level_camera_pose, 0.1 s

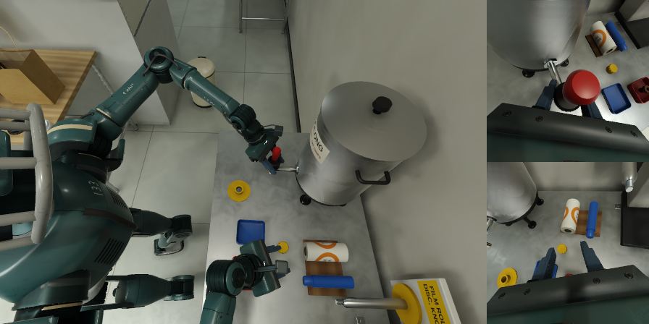R 105 651 64, 65 73 22, 32 0 -95, 48. L 120 680 364, 55 74 -38, -56 -1 -83, 43. Base. Camera 839, 1 87 48, 100 -1 0
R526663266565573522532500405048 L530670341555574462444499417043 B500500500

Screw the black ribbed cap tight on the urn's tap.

L530670340542574448422500437033
